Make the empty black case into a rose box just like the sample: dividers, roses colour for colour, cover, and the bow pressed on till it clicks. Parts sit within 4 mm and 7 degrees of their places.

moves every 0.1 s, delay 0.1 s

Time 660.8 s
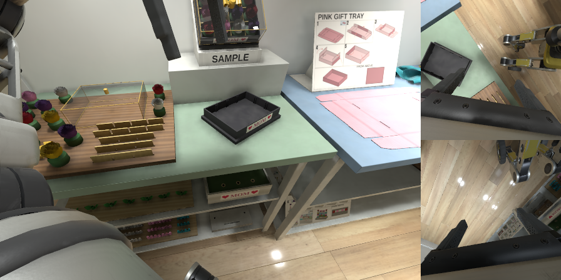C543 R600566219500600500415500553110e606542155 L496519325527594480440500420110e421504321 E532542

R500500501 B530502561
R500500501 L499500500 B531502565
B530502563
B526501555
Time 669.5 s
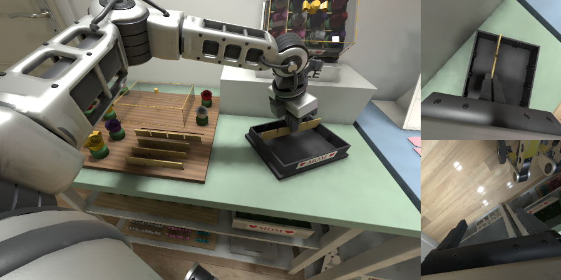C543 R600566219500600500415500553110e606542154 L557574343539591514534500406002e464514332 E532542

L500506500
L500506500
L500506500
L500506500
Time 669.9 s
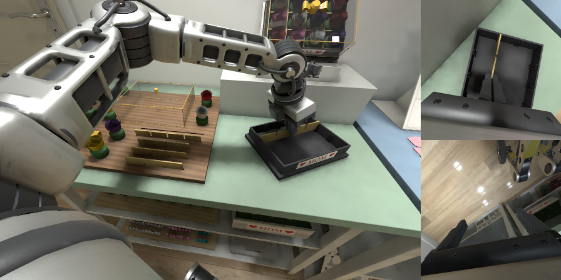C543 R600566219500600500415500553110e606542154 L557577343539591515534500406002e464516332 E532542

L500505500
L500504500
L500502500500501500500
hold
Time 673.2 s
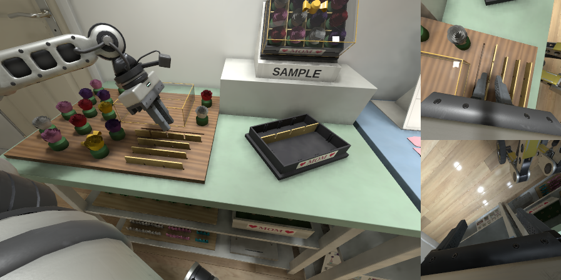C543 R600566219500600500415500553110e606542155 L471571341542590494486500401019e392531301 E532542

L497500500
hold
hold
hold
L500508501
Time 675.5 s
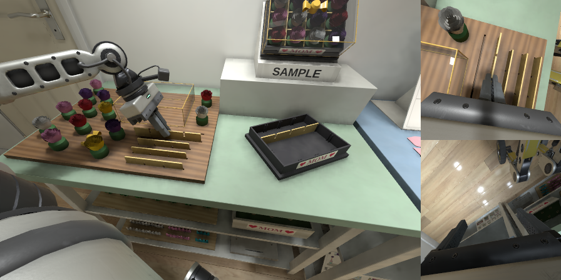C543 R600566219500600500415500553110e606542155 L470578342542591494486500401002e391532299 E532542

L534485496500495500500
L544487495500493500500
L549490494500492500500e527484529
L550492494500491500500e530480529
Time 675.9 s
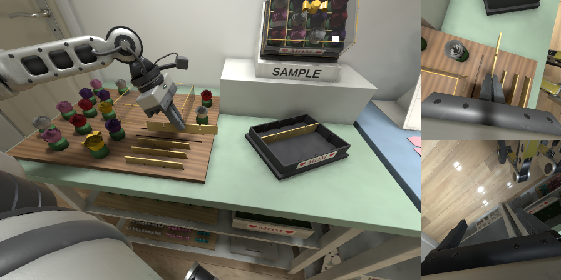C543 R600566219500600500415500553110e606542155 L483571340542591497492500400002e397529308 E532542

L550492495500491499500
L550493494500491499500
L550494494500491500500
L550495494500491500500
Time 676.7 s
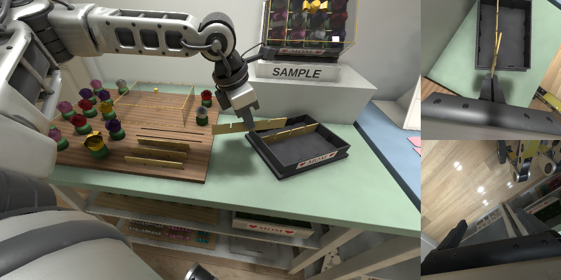C543 R600566219500600500415500553110e606542155 L528566335541591508519500402002e433513329 E532542

L549500494501491499500
L548501495501492499500
L542503495500495500500e544495497
L534504496500498500500
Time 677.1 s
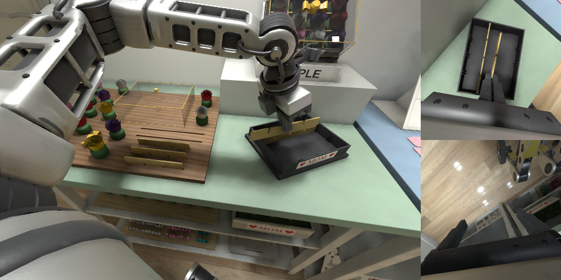C543 R600566219500600500415500553110e606542155 L550566333540591514532500405002e456510332 E532542

L524503498
L514503499
L506501499
hold
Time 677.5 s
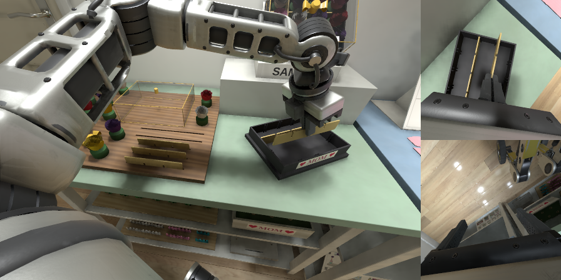C543 R600566219500600500415500553110e606542155 L561567331539591514534500406002e468510330 E532542

L500500500
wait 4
L500502500
L500504500
L500505500
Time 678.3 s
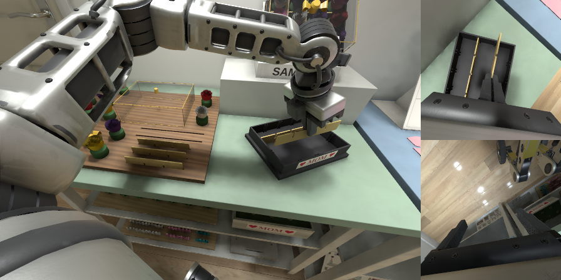C543 R600566219500600500415500553110e606542155 L561568331540591514534500406002e468510330 E532542

L500506500
L500506500
L500506500
L500505500
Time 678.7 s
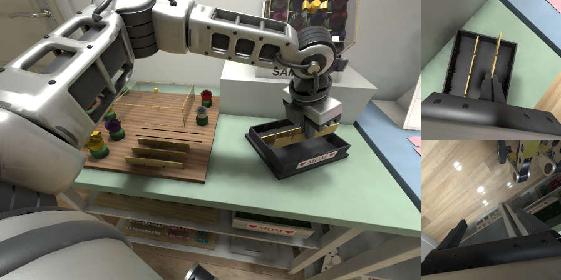C543 R600566219500600500415500553110e606542155 L561570331539591514534500406002e469511330 E532542

L500505500
L500505500
L500506500
L500506500
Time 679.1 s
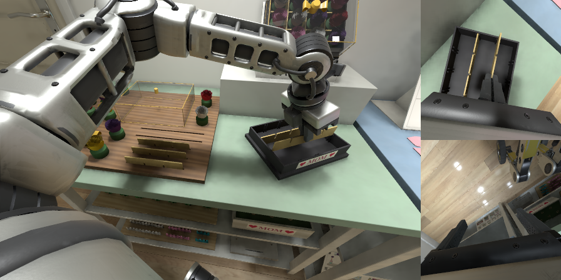C543 R600566219500600500415500553110e606542155 L561572331539591514534500406002e469512331 E532542

L500506500
L500505500
L500505500
L500505500
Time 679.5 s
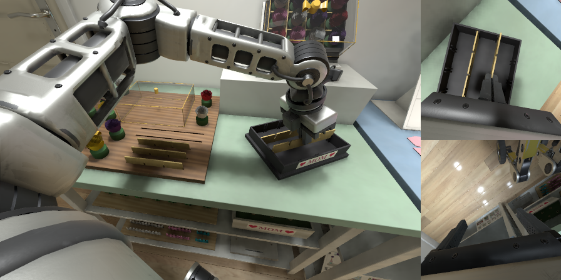C543 R600566219500600500415500553110e606542155 L561575331539591514534500406002e469513331 E532542

L500506500
L500506500
L500506500
L500506500
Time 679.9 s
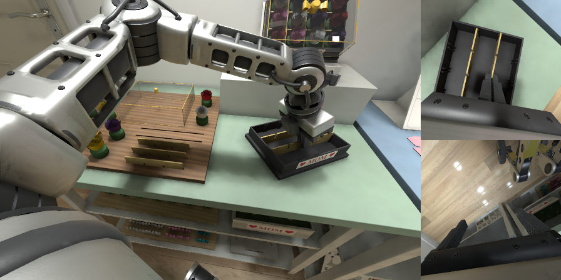C543 R600566219500600500415500553110e606542155 L561577331540591514534500406002e469514331 E532542

L500504500
L500503500
hold
hold
L500500500500500500500
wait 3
L500501500500500500517
L500502500
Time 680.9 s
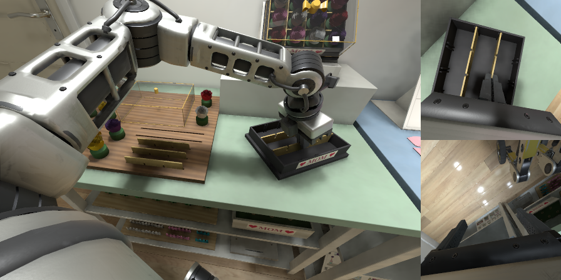C543 R600566219500600500415500553110e606542155 L561578331540591515534500406002e469515331 E532542

L500503500
hold
L500496500
L500487500
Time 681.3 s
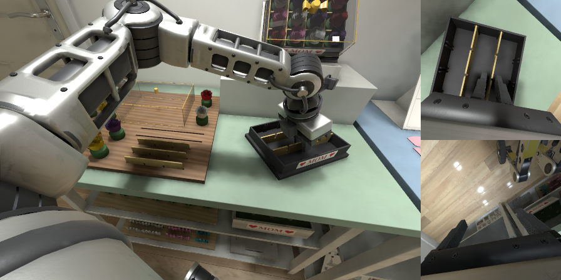C543 R600566219500600500415500553110e606542155 L561579331540591515534500406019e469515331 E532542

L498481500
L492481500
L482483500500502500500
L467488501499504500500
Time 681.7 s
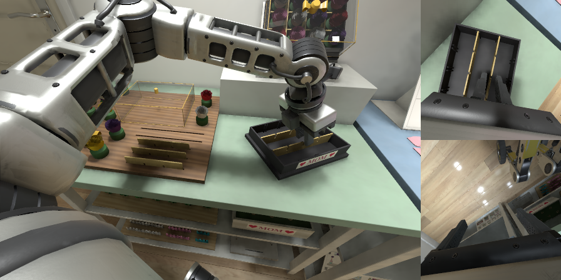C543 R600566219500600500415500553110e606542155 L560573331540591515534500406019e467512331 E532542

L456494502499506500500
L451498502500508500500
L449500501500509500500
L447501501500510501500e445507492
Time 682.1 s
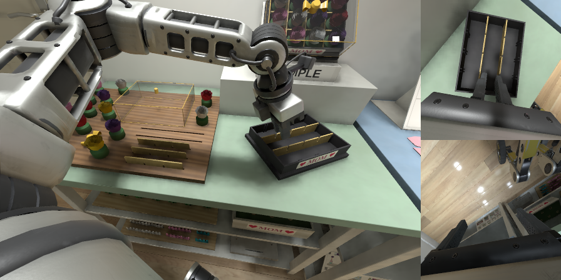C543 R600566219500600500415500553110e606542155 L542569332541590511526500403019e448512332 E532542

L447502501500510501500e445507487
L448503501499509501500
L447503501499509501500
L447502501500510500500
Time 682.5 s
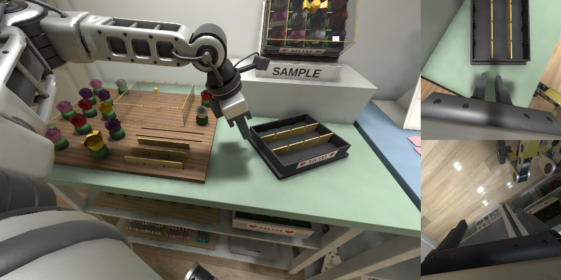C543 R600566219500600500415500553110e606542155 L519569332542591505512500401019e424517327 E532542

L447502501500510500500
L448502501500509501500
L448502501500509501500
L448502502500509501500
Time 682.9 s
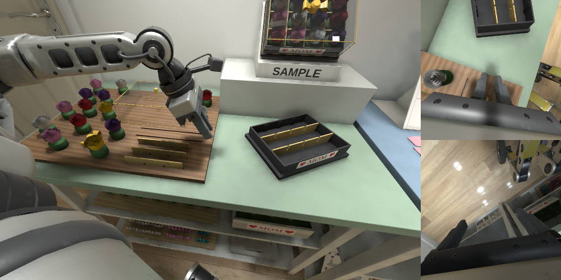C543 R600566219500600500415500553110e606542155 L496570332543590499498500400019e403525314 E532542

L450502502499508501500
L457502501499505500500
L466502501
L476501501500501501500
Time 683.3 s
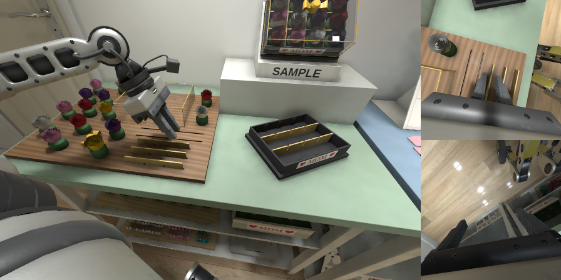C543 R600566219500600500415500553110e606542155 L475571333543590494487500401019e391532299 E532542

L485501501
hold
hold
hold
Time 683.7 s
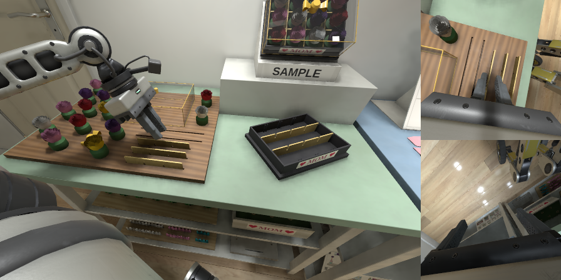C543 R600566219500600500415500553110e606542155 L468571333542591494486500401019e388534294 E532542

hold
hold
L500508501
L501516501
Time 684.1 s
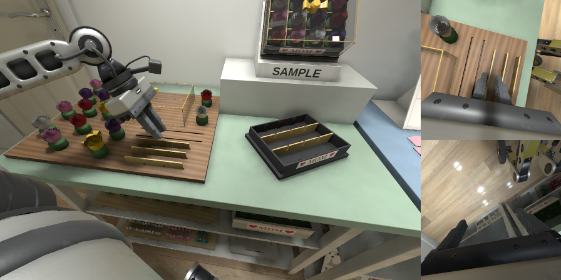C543 R600566219500600500415500553110e606542155 L468571333542591494486500401019e388534294 E532542

L501517500
L500514500
L500512500
L500510500
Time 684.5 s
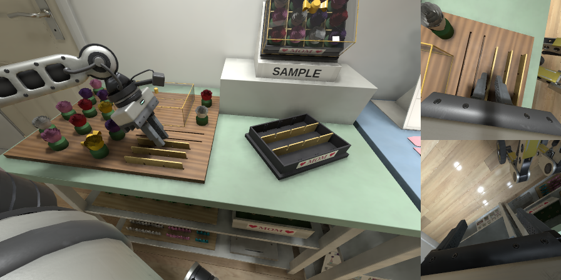C543 R600566219500600500415500553110e606542155 L468578333542591494486500401019e388534294 E532542

hold
L500501500
hold
L500500500500500500481
hold
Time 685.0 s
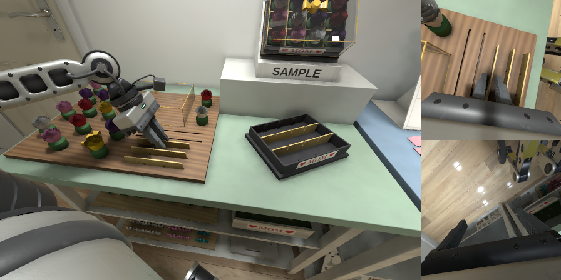C543 R600566219500600500415500553110e606542155 L468580333542591494486500401019e388534293 E532542

hold
hold
hold
hold
L500493500
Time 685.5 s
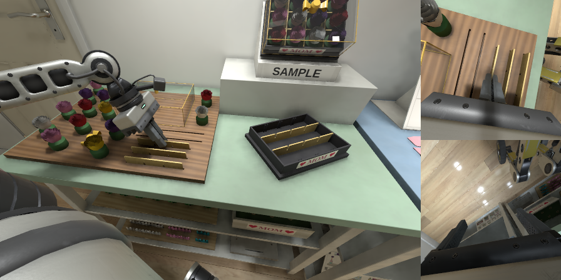C543 R600566219500600500415500553110e606542155 L468580333542591494486500401002e388534293 E532542

L502486500
L512483501500497500500
L523484502500493500500
L528487502500488500500
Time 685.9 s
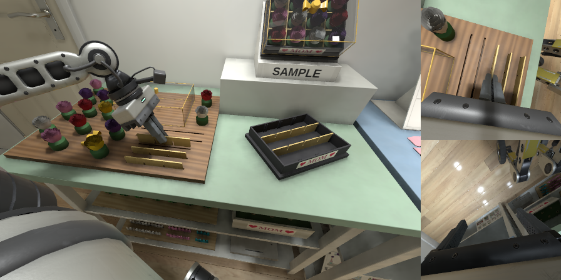C543 R600566219500600500415500553110e606542155 L470575333542591495488500401002e389533295 E532542

L529490502500484500500
L528493503500482500500
L527495503500482500500
L527496502500482499500e516489518
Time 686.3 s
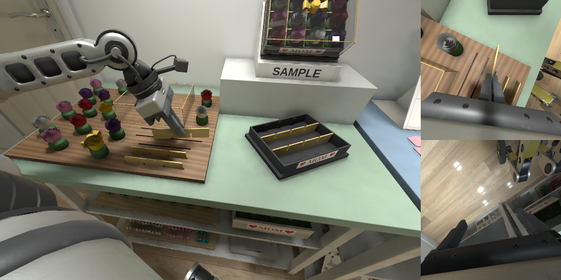C543 R600566219500600500415500553110e606542155 L483571334541591504510500400002e394530304 E532542

L527497502500482499500e520487520
L527497503500481500500e523485522
L527497502500481500500
L527496502500482500500
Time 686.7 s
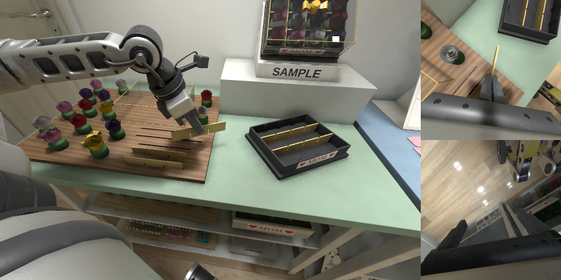C543 R600566219500600500415500553110e606542155 L495570336539591515537500407002e403525314 E532542

L527496502500482500500
L527496503500481500500
L526497503500481500500
L527497502500482499500
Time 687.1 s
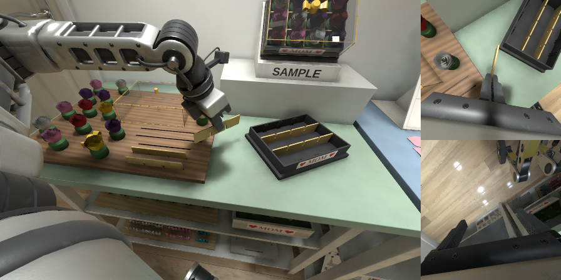C543 R600566219500600500415500553110e606542155 L507568337533591525561500421002e417518323 E532542

L527497502501482499500
L527497502501482500500e542483510
L527497502500481500500e542485508
L526497502500481500500e541490506
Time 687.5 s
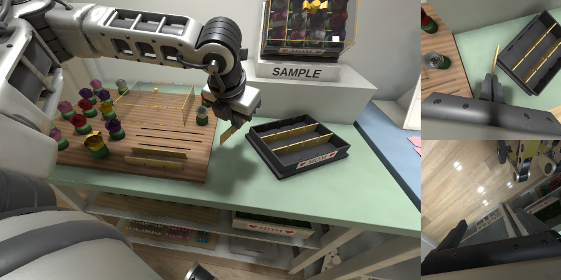C543 R600566219500600500415500553110e606542155 L519567338525591534580500441002e434512329 E532542

L526498502500482500500e542491503
L527498502500482500500
L527498502500482500500
L527499502500482500500
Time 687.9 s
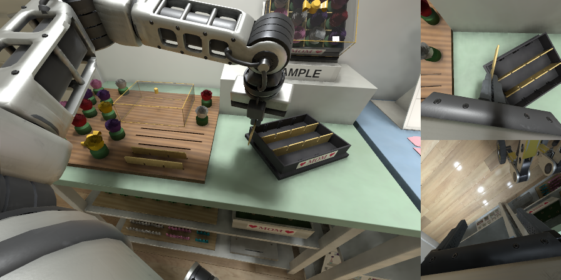C543 R600566219500600500415500553110e606542155 L531565339514591539594500466002e452508331 E532542

L527499502500482499500
L527499502500482499500
L527499502501482500500
L527500502501482500500
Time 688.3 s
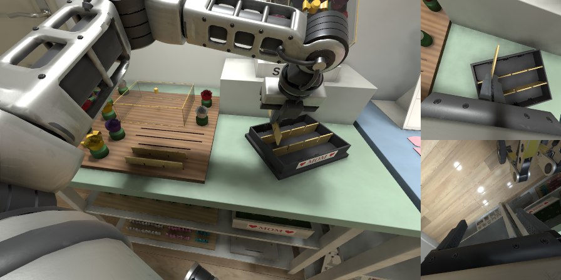C543 R600566219500600500415500553110e606542155 L543565340503591542600500493002e470507329 E532542

L527501502500482500500
L528501502500483500500
L530502502500483500500
L533503503501487500500
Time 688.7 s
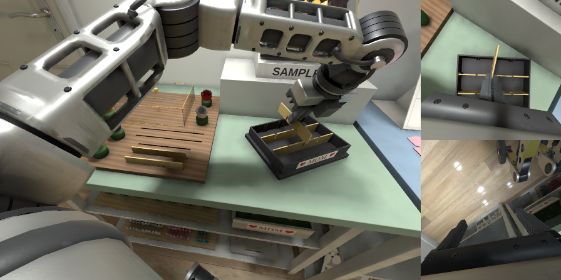C543 R600566219500600500415500553110e606542155 L555565341491591541598500521002e488509323 E532542

L534504503501493499500
L526504502501497499500
L517503502
L508502502
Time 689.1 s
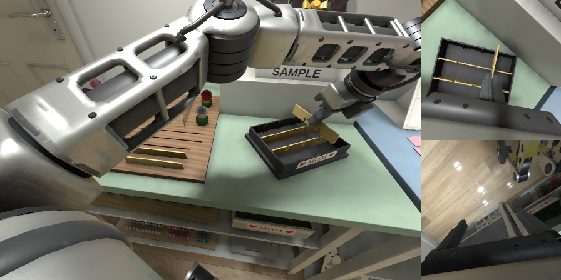C543 R600566219500600500415500553110e606542155 L568567341485591539594500534002e504514313 E532542

hold
hold
L500499500
hold
